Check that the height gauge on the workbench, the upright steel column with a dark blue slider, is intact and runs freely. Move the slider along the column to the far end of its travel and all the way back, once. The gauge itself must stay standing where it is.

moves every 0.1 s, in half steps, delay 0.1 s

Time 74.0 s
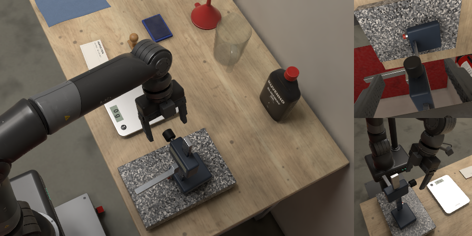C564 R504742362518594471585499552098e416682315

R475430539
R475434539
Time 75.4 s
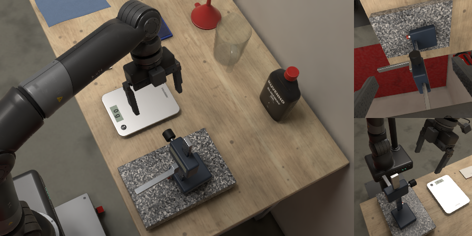C564 R498728371518594471585500552110e417683318

hold
hold
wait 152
done
